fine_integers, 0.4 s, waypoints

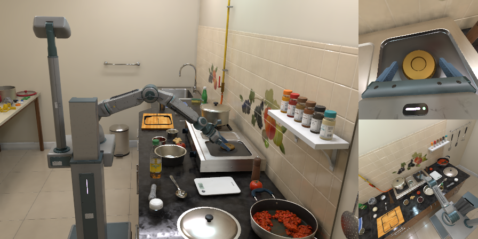R -22 -828 115, -11 -77 -63, -99 14 -1, 108. Base. Camera -1747 -296 861, 94 -12 -31, -12 -99 3
-2205,-82780,11483,15433,-17926,7505,10842,0,0,0

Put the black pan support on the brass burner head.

836,-78492,16228,16109,-17465,7726,10842,-11,0,3
